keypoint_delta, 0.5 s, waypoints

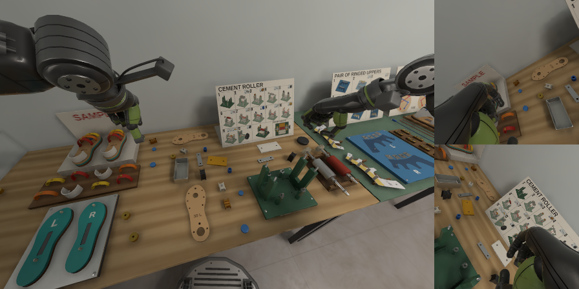R 307 290 350, 1 100 0, -64 1 77, 10, tips 17 29 106, 17 65 108, 7 44 74, -10 40 66, -21 39 60. L -202 245 299, -1 100 -1, 42 -1 -91, 35, tips 15 -13 111, 16 -81 111, 6 -43 74, -10 -40 66, -21 -39 59. Base. Head 1 44. Camera 542, 0 70 72, 100 0 0

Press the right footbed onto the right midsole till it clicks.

R500500500503500496497500503t500500500i500500500m500500500r500500500l500500500 L533627656496501499506501503t500500500i500500500m500500499r500500500l500500500 B500500500
